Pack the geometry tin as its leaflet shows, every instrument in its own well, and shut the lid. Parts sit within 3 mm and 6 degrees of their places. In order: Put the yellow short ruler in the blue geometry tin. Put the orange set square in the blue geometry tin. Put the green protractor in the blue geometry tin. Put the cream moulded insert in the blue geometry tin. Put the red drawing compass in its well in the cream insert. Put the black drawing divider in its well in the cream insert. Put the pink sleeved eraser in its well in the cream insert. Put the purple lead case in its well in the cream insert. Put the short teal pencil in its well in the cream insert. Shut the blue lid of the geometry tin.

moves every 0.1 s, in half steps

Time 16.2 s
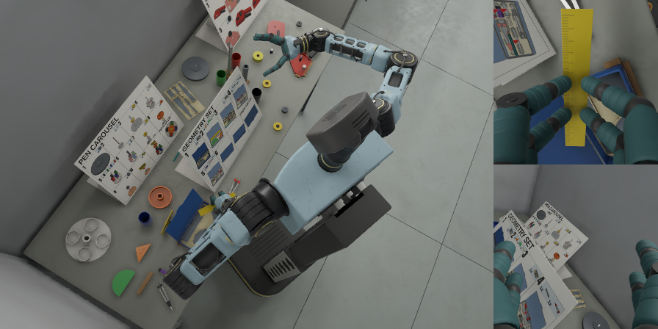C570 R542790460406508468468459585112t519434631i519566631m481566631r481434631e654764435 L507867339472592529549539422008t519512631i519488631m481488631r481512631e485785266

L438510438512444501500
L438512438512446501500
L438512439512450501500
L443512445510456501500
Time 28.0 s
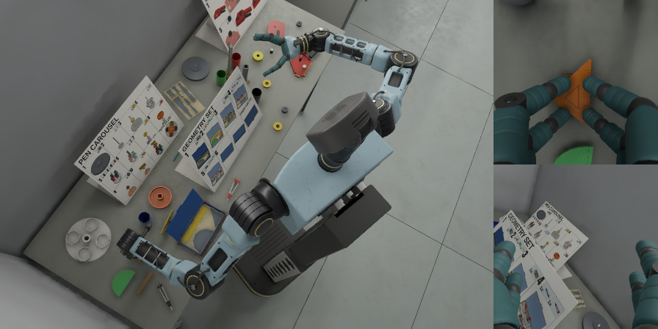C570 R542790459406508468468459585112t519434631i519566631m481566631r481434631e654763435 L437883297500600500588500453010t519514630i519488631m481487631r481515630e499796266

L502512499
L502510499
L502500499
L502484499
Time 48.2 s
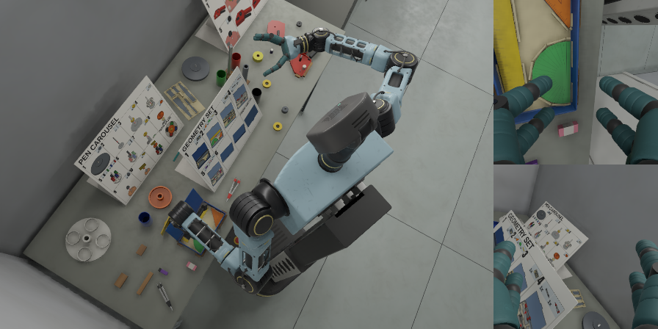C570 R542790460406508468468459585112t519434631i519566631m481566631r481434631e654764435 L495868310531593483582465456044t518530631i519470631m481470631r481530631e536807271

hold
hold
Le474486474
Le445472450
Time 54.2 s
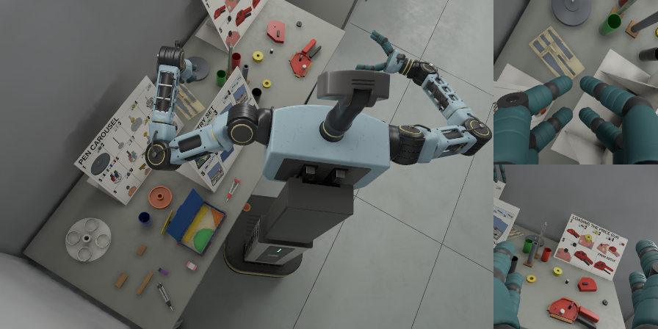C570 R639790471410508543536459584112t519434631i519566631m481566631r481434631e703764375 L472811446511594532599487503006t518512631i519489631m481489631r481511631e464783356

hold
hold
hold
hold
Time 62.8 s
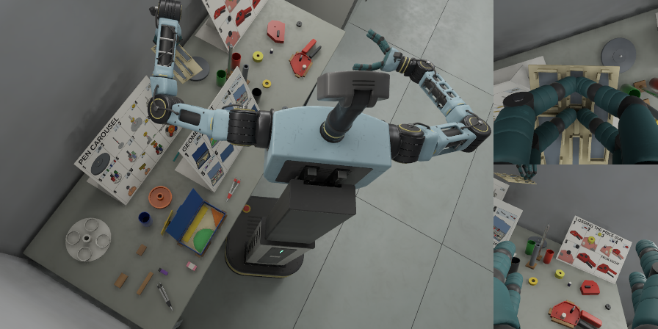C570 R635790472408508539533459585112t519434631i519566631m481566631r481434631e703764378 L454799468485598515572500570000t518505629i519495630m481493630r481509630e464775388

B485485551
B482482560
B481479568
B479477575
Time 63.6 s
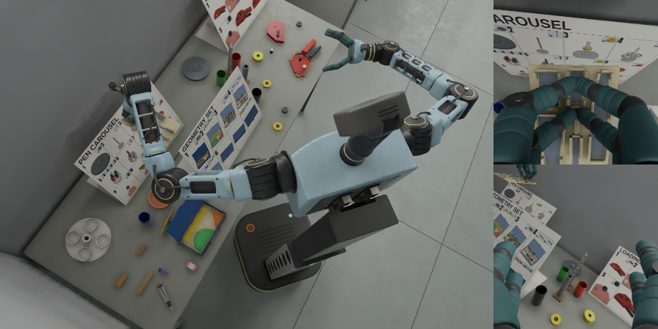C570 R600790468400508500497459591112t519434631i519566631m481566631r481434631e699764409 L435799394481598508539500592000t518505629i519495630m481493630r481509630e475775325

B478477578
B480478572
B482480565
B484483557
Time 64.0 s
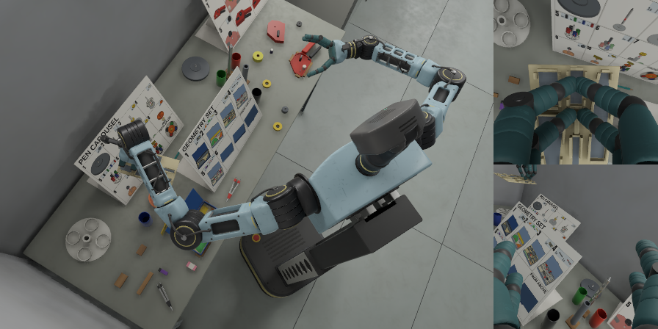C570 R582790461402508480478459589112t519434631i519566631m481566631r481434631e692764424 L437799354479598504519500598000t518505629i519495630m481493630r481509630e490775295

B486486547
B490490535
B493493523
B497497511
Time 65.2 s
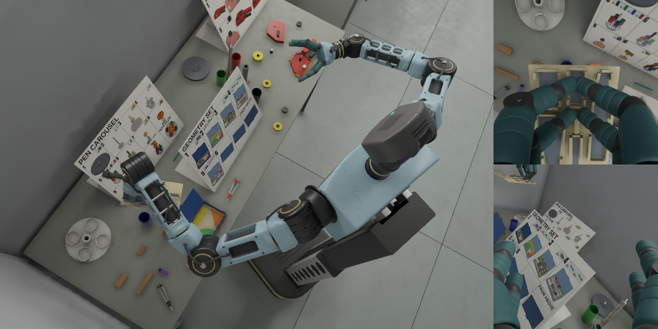C570 R574790456405508469468459586112t519434631i519566631m481566631r481434631e686764431 L441799333479598502507500600000t518505629i519495630m481493630r481509630e501775280

L521522498499514498500e507494475
L547546496499532496500e515496452
L574574495498552491500e528504437
L591588494497564489500
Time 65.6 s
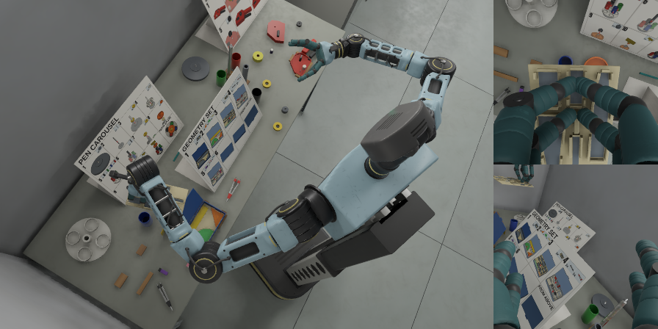C570 R574790456405508469468459586112t519434631i519566631m481566631r481434631e686764431 L446805333481598504521500598000t518505629i519495630m481493630r481509630e503775274

L602596493495574486500
L605600494494580486500
L610598493493586488500
L612592491492590490500
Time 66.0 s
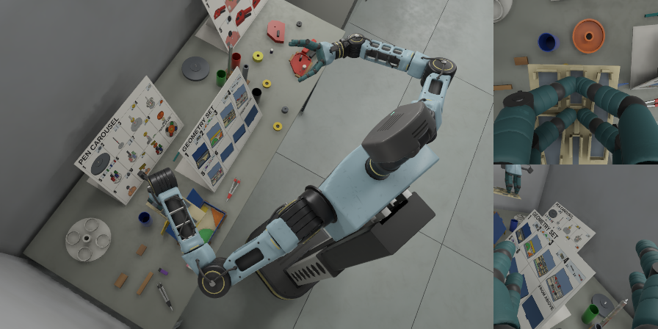C570 R574790456405508469468459586112t519434631i519566631m481566631r481434631e686764431 L463821333490599507561501579000t518505629i519495630m481493630r481509630e510778265

L611586487492596492500
L609582486492598492500
L604590485491600494500
L595602487493598496500
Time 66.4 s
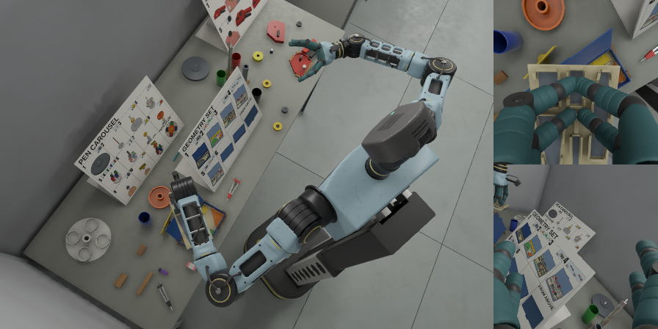C570 R574790456405508469468459586112t519434631i519566631m481566631r481434631e686764431 L481836331497600505594501535000t518505629i519495630m481493630r481509630e515779259

L583614485495596496500
L574620487496590499500
L564624486496584499500
L557622489498578499500
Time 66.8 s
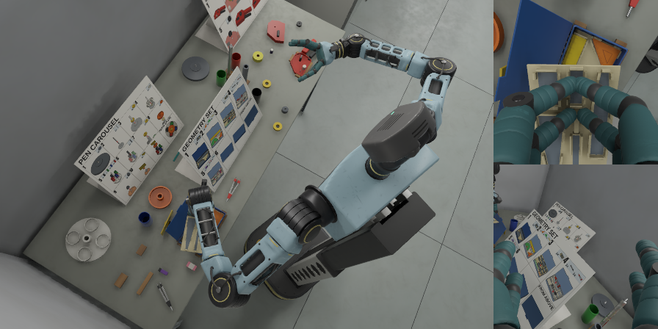C570 R574790456405508469468459586112t519434631i519566631m481566631r481434631e686764431 L494856329500600502599500483000t518505629i519495630m481493630r481509630e518781258

L544604489498564499500
L533580492500550500500
L520548495
L511522497500514500500
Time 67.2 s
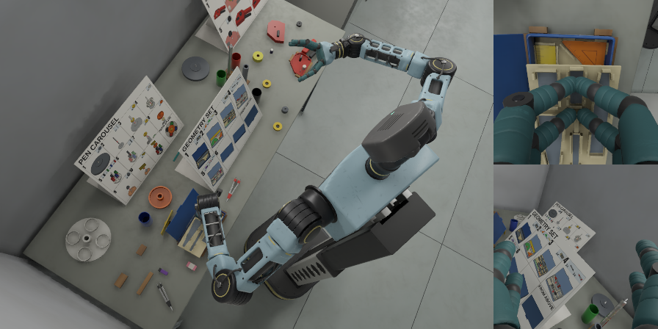C570 R574790456405508469468459586112t519434631i519566631m481566631r481434631e686764431 L500871328501600501588500453000t518505629i519495630m481494630r481509630e520785260

hold
hold
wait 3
L499500498
L497500497
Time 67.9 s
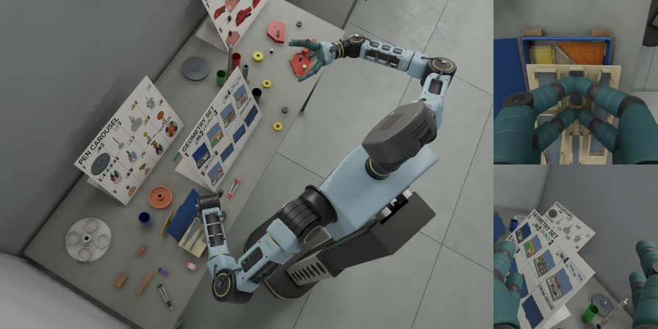C570 R574790456405508469468459586112t519434631i519566631m481566631r481434631e686764431 L500872328501600501587500451000t518505629i519495630m481494630r481509630e520786260

hold
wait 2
L502498499
hold
L502500507
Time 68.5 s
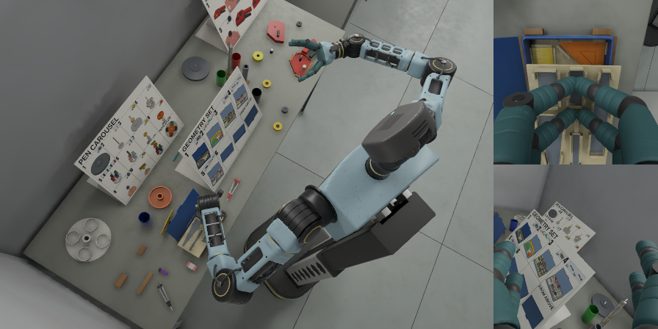C570 R574790456405508469468459586112t519434631i519566631m481566631r481434631e686764431 L500872328501600501587500451000t518505629i519495630m481494630r481509630e520786260

L505506520499498502500
L505514528
L507520527497498503500
L505520518
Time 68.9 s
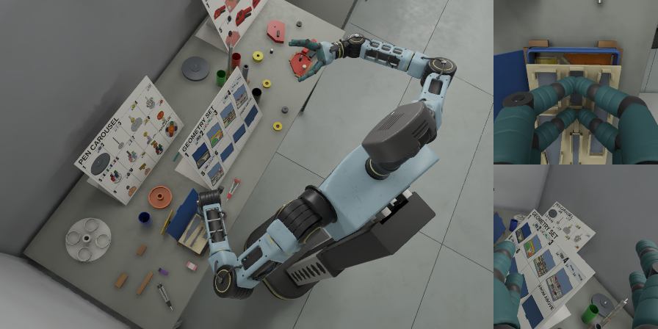C570 R574790456405508469468459586112t519434631i519566631m481566631r481434631e686764431 L501874332500600500588500452000t518505629i519495630m481494630r481509630e521790264

hold
hold
hold
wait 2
L500500500
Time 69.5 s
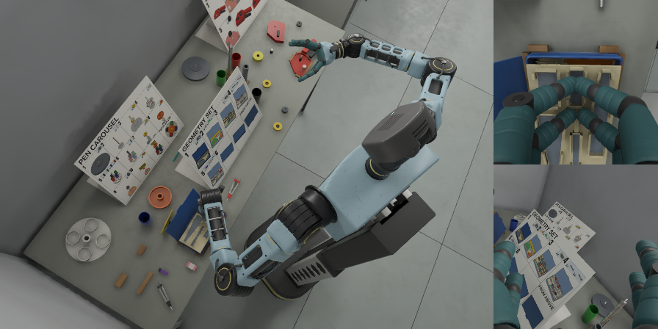C570 R574790456405508469468459586112t519434631i519566631m481566631r481434631e686764431 L501875333500600500588500452000t518505629i519495630m481494630r481509630e521791265

L500504500
L502508501
L502512499
L501514498
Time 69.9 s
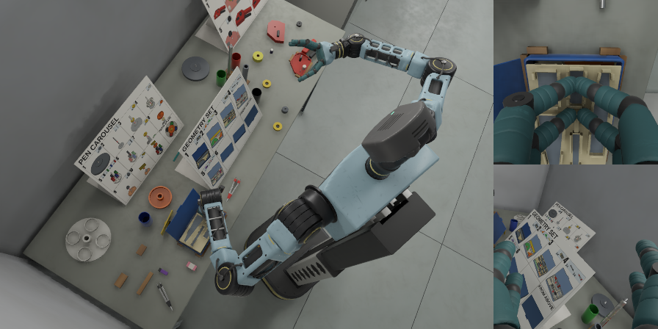C570 R574790456405508469468459586112t519434631i519566631m481566631r481434631e686764431 L501877333500600500588500452000t518505629i519495630m481494630r481509630e521792266

L501514498
L501514498
L501514498
L501514498
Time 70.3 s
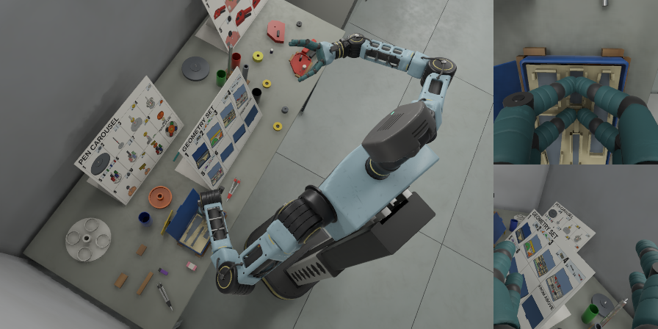C570 R574790456405508469468459586112t519434631i519566631m481566631r481434631e686764431 L501880333500600500588500452000t518505629i519495630m481494630r481509630e522793266

L501514498
L502514499
hold
L501506498
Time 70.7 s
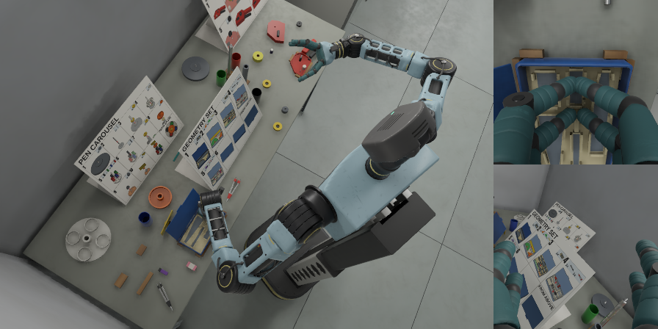C570 R574790456405508469468459586112t519434631i519566631m481566631r481434631e686764431 L501882333500600500588500452000t518505629i519495630m481493630r481509630e523794267

L501502498
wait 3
Lt500483490i500527481m500529480r500471481
Lt500493496i500514492m500516491r500483491
Lt500503501i500498500m500500499r500498499
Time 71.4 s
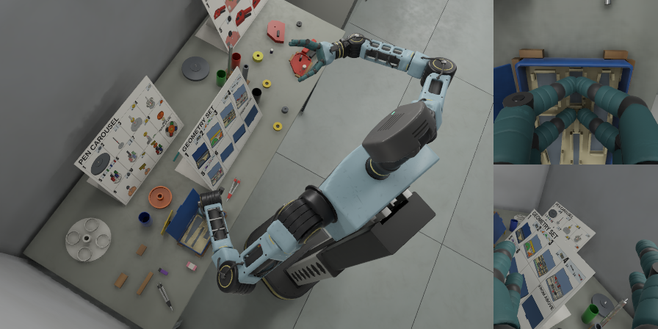C570 R574790456405508469468459586112t519434631i519566631m481566631r481434631e686764431 L501882333500600500588500452000t518505629i519495629m481493630r481509630e523794267

Lt500506502i500493502m500495501r500502501
Lm500495501r500502501
Lt500506502i500494502m500496501
L501498498t500506502i500493502m500499500
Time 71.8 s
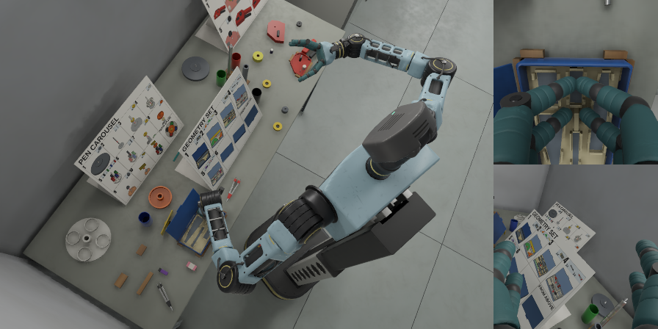C570 R574790456405508469468459586112t519434631i519566631m481566631r481434631e686764431 L501881333500600500588500452000t518507629i519494629m481488631r481512631e523794267

L501490496t500507502i500492502
L504472495t500508503i500491503
L508452494i500494502
L510440494t500500501i500500501
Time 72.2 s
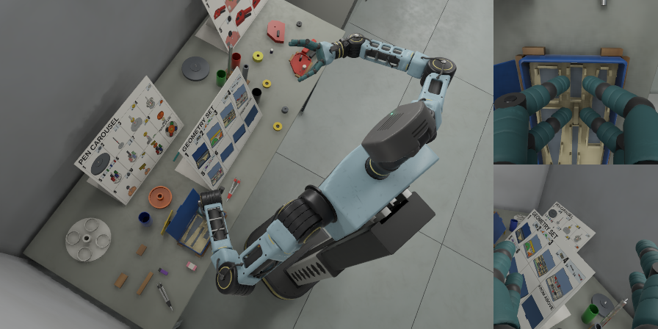C570 R574790456405508469468459586112t519434631i519566631m481566631r481434631e686764431 L501878333500600500588500452012t518515632i519486632m481488631r481512631e522793266

L510444492t500497499i500502500
L508458494
Li500502499
hold
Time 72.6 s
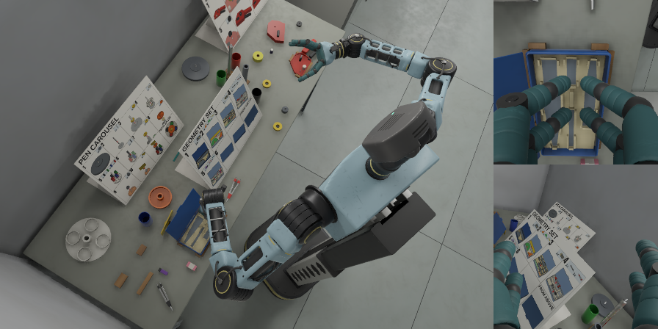C570 R574790456405508469468459586112t519434631i519566631m481566631r481434631e686764431 L502870332499600500588500452008t518512631i519488632m481488631r481512631e520789263

hold
hold
hold
L510482509507498496500t500507500i500493500m500493500r500507500
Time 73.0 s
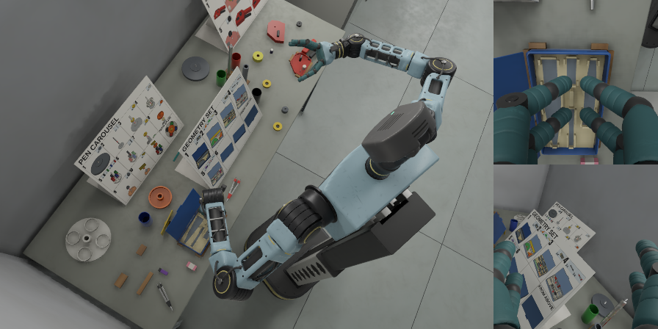C570 R574790456405508469468459586112t519434631i519566631m481566631r481434631e686764431 L502870332500600500588500452007t518512631i519489631m481488631r481512631e520788263

L519462520517498492500t500519500i500481500m500481500r500518500
L532444536526496487500t500524500i500475500m500476500r500524500
L539438546532496482500i500481500
L544446560537496479500e502488486
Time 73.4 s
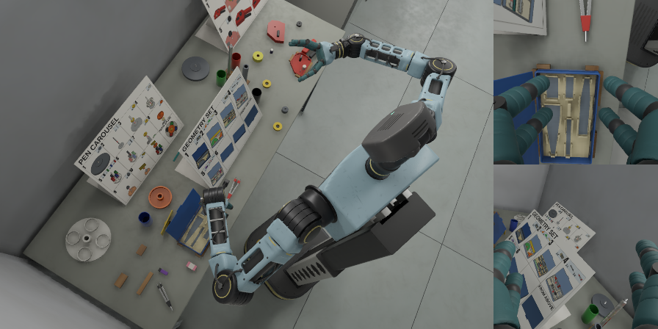C570 R574790456405508469468459586112t519434631i519566631m481566631r481434631e686764431 L507861339507599514589500454054t518536631i519466631m481466631r481534632e520786260

L545462570539496480500
L548492582541496480500
L552516591541496480500
L556536592538494481500
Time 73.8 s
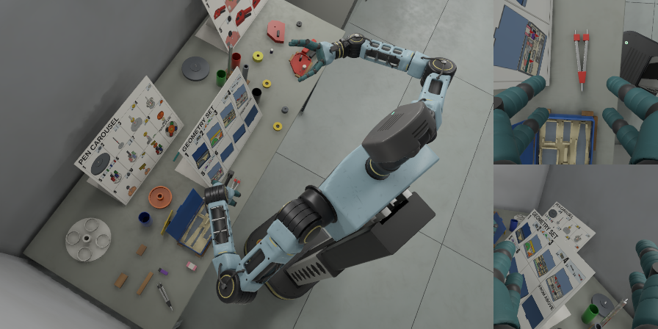C570 R574790456405508469468459586112t519434631i519566631m481566631r481434631e686764431 L515860353517592535590500456057t518537631i519463631m481464631r481537631e523789260

L557544586536496483500
L550542568531496486500
L538534550524498490500
L524520527516498494500
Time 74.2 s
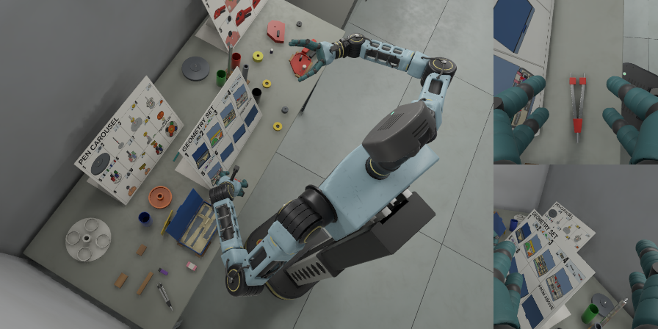C570 R574790456405508469468459586112t519434631i519566631m481566631r481434631e686764431 L523866365523583550591500458057t518537631i519463631m481464631r481537631e529798266

hold
hold
hold
L501500498
hold
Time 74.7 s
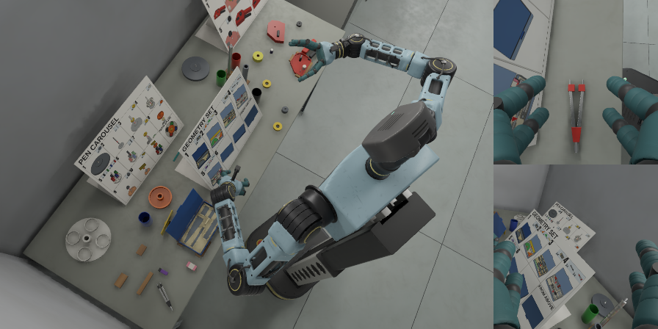C570 R574790456405508469468459586112t519434631i519566631m481566631r481434631e686764431 L524867366524582552591500459057t518537631i519463631m481464631r481537631e531799266

L502506501491500504500t500488500i500512500m500511500r500488500
L503514503474500512500t500494499i500510499m500510499r500490499
L507526506455500521500t500497500i500504500m500504500r500497500
L506538510436500530500t500495500i500505500m500505500r500495500
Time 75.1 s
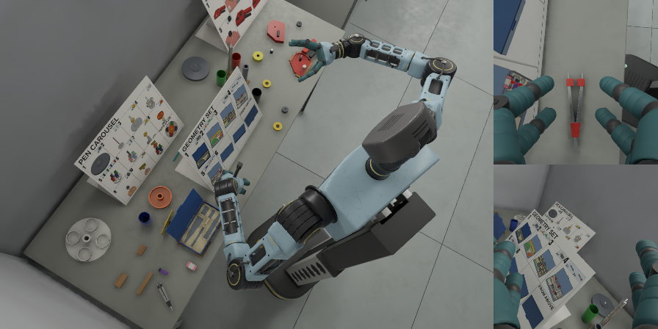C570 R574790456405508469468459586112t519434631i519566631m481566631r481434631e686764431 L525870366518591538591500458043t518531631i519471631m481471631r481529631e530801270

L505546512429500532500t500490498i500513497m500512497r500486497
L503552511431500533500t500496500i500503500m500503500r500496500
L504552509447500527500t500493498i500511497m500511497r500489497
L503550503468500518500t500502501i500496501m500497501r500504501
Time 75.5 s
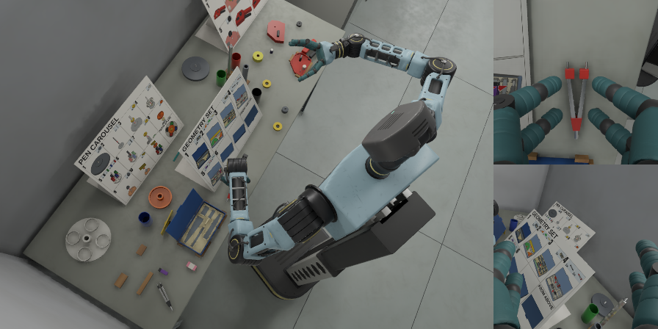C570 R574790456405508469468459586112t519434631i519566631m481566631r481434631e686764431 L525879367502600504591500458025t518522630i519481629m481480629r481519630e530808289

L502540499485500508500i500496501
L501530496m500494502
L501520496
hold
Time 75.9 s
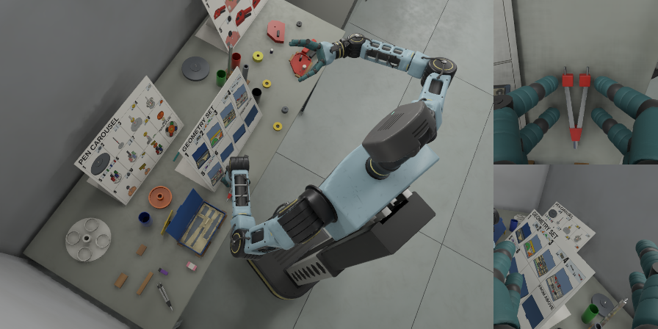C570 R574790456405508469468459586112t519434631i519566631m481566631r481434631e686764431 L525884367500600499591500459033t518525631i519476631m481475631r481525631e532809294

hold
hold
hold
hold
Lt500495500i500504500m500505500r500495500
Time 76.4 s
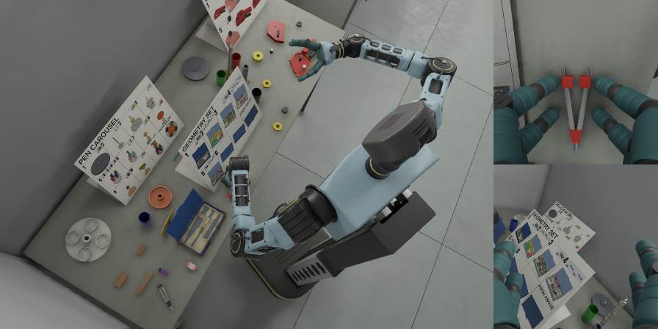C570 R574790456405508469468459586112t519434631i519566631m481566631r481434631e686764431 L525885367500600500591500459033t518525631i519475631m481475631r481525631e532809294

hold
Lt500495500i500505500m500505500r500495500
Lt500495500i500504500m500505500r500495500
Lt501500500i500499500m500505500r500495500
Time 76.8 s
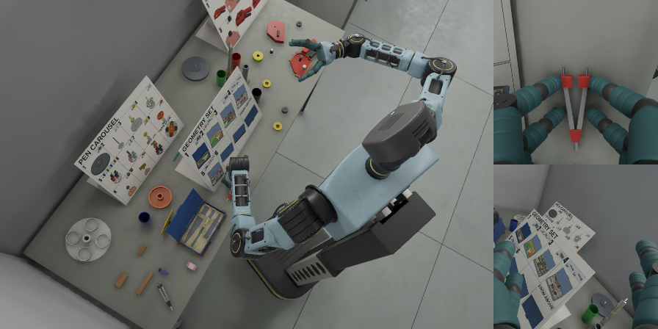C570 R574790456405508469468459586112t519434631i519566631m481566631r481434631e686764431 L525885367500600500591500459024t519520631i519479631m481481631r481519631e532809294

Lt500501500i500499500m500505500r500495500
Lm500505500r500495500
Lm500505500r500495500
Lt500498499i500502499m500502499r500498499
Lt500495498i500507498m500506497r500494497
Lt500494499i500509498m500508497r500492497
Lt500495499m500508497
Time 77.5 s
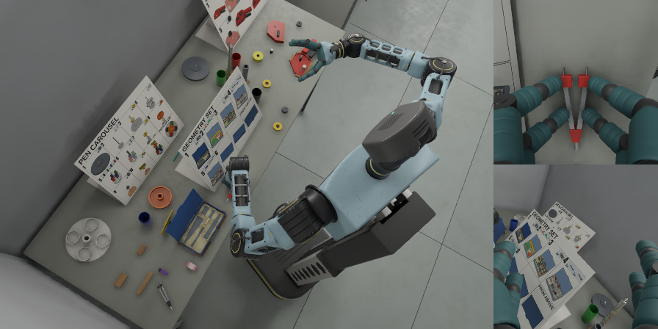C570 R574790456405508469468459586112t519434631i519566631m481566631r481434631e686764431 L525885367500600500591500459022t519519631i519480631m481486631r481514630e532809294

hold
Lm500506498r500494498
Li500507498
Lt500495498i500508497
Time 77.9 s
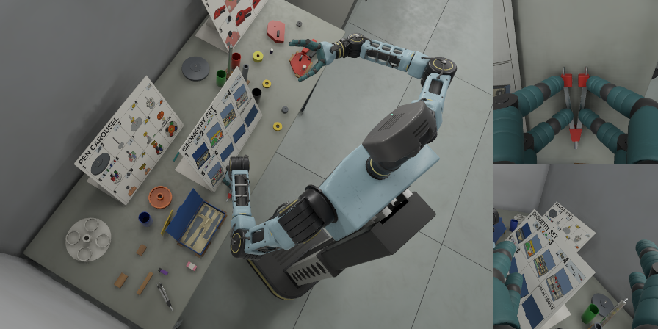C570 R574790456405508469468459586112t519434631i519566631m481566631r481434631e686764431 L525884367500600500591500459020t519517630i519481630m481490629r481510629e532809294

Lt500495499m500502500
Li500507498r500498500
Lm500504499r500496499
Lt500497499i500506499m500506498r500494498
Lt500496499i500506499m500507497r500493497
Lt500496499i500507498m500508497r500492497
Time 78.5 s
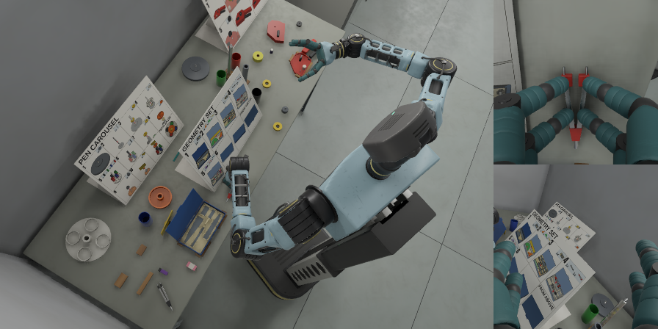C570 R574790456405508469468459586112t519434631i519566631m481566631r481434631e686764431 L525884367500600500591500459012t519514629i519486629m481490630r481509629e532809294

L499500498t500497499m500508496r500492496
L499494498
L499482498
L499470496
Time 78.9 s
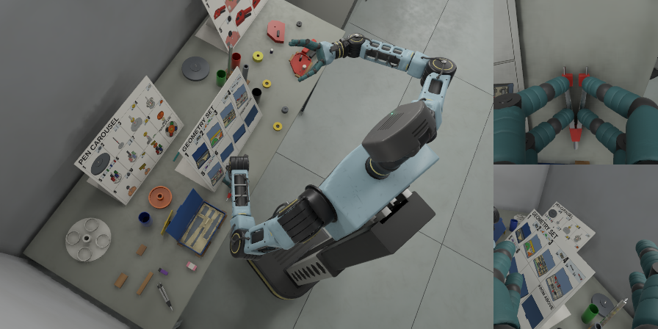C570 R574790456405508469468459586112t519434631i519566631m481566631r481434631e686764431 L525883367500600500591500459011t519513629i519486629m481491629r481510629e532809293

L496454491502500501500
L490444483504500501500
L477442469506502502500
L465448455508502500500
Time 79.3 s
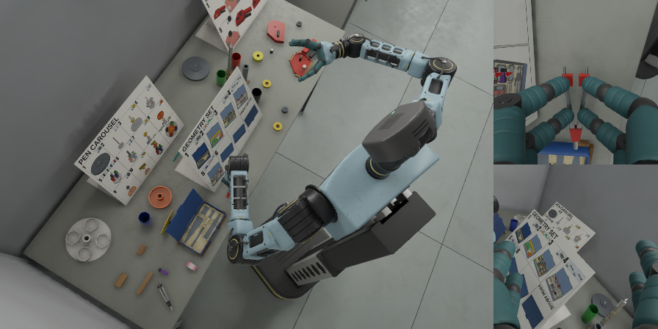C570 R574790456405508469468459586112t519434631i519566631m481566631r481434631e686764431 L523874365499600502591502458011t519513629i519486629m481491629r481510629e530808289

L453456444510504501500
L450462439512504501500
L450470434512504503500
L448476432512504503500
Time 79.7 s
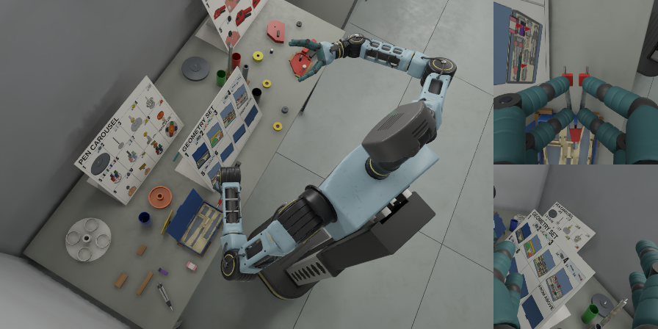C570 R574790456405508469468459586112t519434631i519566631m481566631r481434631e686764431 L514868355498600509590506457011t519513629i519486629m481491629r481509629e525801276

L451484429509504505500
L452492427507504506500
L454500425505504505500
L454506425504504507500
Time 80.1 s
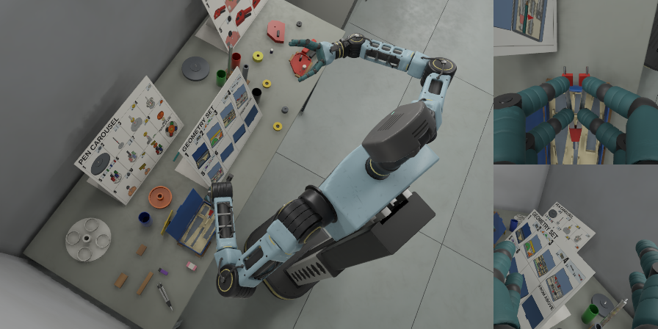C570 R574790456405508469468459586112t519434631i519566631m481566631r481434631e686764431 L506867343496599513589510455011t519513629i519486629m481491629r481509629e523792264

L452508427502502509500
L451508429499502510500
L448508432499502512500
L447506436496504514500e484450477
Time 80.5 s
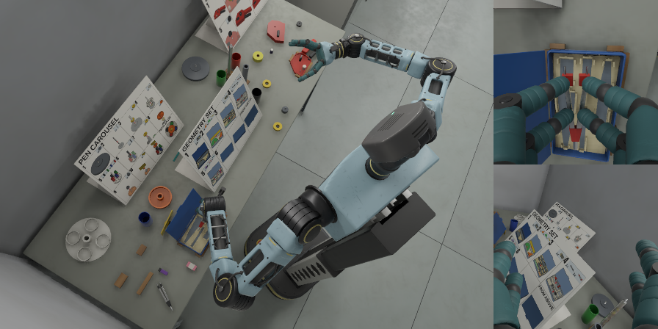C570 R574790456405508469468459586112t519434631i519566631m481566631r481434631e686764431 L498868332490599514587515454011t519514629i519487629m481491629r481509629e521783257

L447504442494502515500e484458483
L453502452494502515500
L462502463495500511500
L472502474495500509500
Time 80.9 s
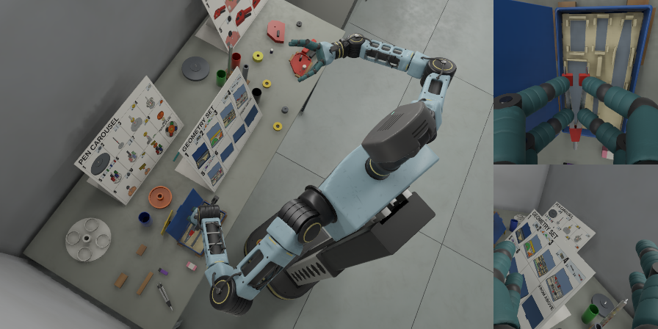C570 R574790456405508469468459586112t519434631i519566631m481566631r481434631e686764431 L490869324483598511586520452011t519514629i519487629m481491629r481510629e518777254

L484500483496500505500
hold
hold
hold
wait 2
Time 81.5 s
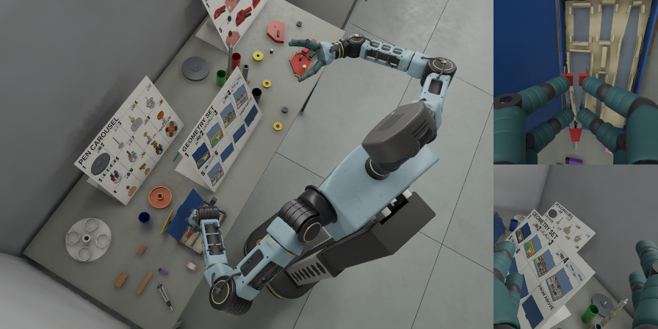C570 R574790456405508469468459586112t519434631i519566631m481566631r481434631e686764431 L489869322482598510585521452011t519514629i519487629m481491629r481510629e518776254

hold
L502500499
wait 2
L499520502
L496540505
L496550507
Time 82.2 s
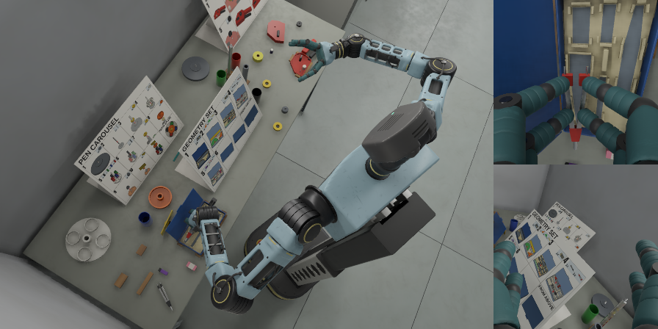C570 R574790456405508469468459586112t519434631i519566631m481566631r481434631e686764431 L488873323482598510585521452011t519514629i519487629m481491629r481510629e519779255

L499546504
L502536501
L502526499
hold
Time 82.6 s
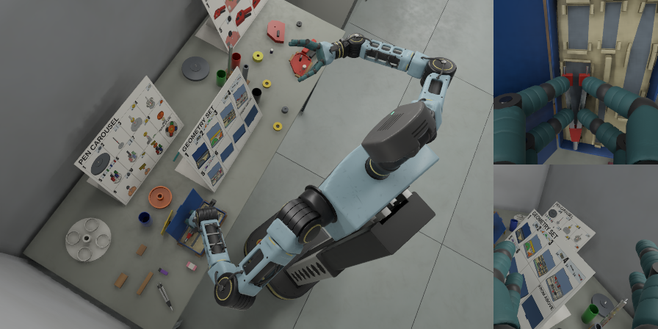C570 R574790456405508469468459586112t519434631i519566631m481566631r481434631e686764431 L488879324482598510585520452011t519514629i519487629m481491629r481510629e521784257

hold
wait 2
Lt500497499i500506498m500507497r500493497
Lt500500501i500502500m500501499r500499499
L502496499t500503501i500498501m500494501r500506501
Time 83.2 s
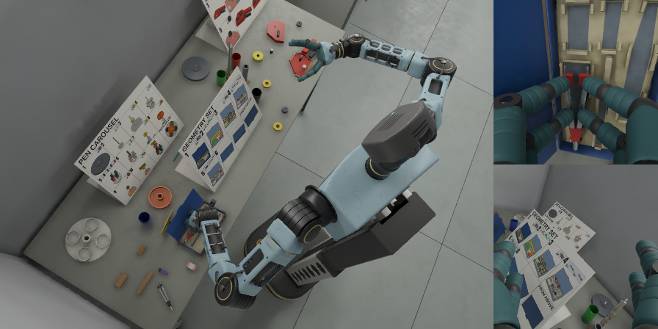C570 R574790456405508469468459586112t519434631i519566631m481566631r481434631e686764431 L488879324482598510585521452011t519514630i519487629m481491629r481510629e522785257

L502486499t500504502i500496502m500492502r500508502
L503470497m500492502
L505452495i500497501
L508442494
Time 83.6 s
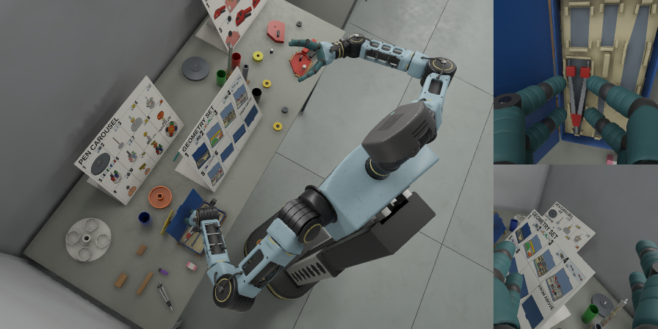C570 R574790456405508469468459586112t519434631i519566631m481566631r481434631e686764431 L488875323481598510585521452018t519517631i519483631m481483631r481517631e520782256

L512444493m500499500
L510458494
L507476496
hold
